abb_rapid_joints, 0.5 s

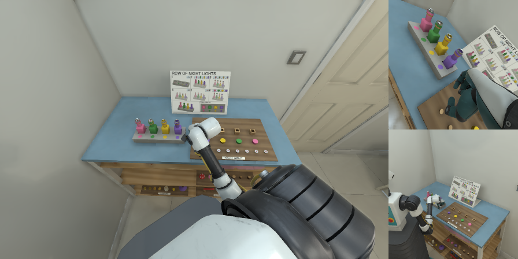R joints 1 8 124 4 -88 9, 421 -266 102, 0 0 -100, 100 -8 0, 12, tips 18 27 106, 17 66 107, 6 44 74, -10 40 66, -22 39 60. Torso joints 440. Base. Head -32 49. Camera 58 -44 680, 56 -34 -76, -52 -85 0
MoveAbsJ [1.1,8.4,123.7,4.0,-87.5,8.7], vmax, fine, tool0;
g_MoveTo 12.4;
Set_thumb [17.7,27.5,106.3];
Set_index [17.4,65.9,107.4];
Set_middle [6.5,43.9,73.9];
Set_ring [-9.8,40.4,65.8];
Set_little [-21.5,38.7,59.9];
Set_torso [439.8];
Set_base [0.0,0.0,0.0];
Set_head [-31.5,48.9];

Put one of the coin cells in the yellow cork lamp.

MoveAbsJ [-22.9,37.2,125.8,11.6,-66.6,38.8], vmax, fine, tool0;
g_MoveTo 12.5;
Set_index [17.0,65.9,107.3];
Set_middle [6.5,44.1,73.2];
Set_ring [-9.8,40.2,65.4];
Set_little [-21.3,38.7,59.3];
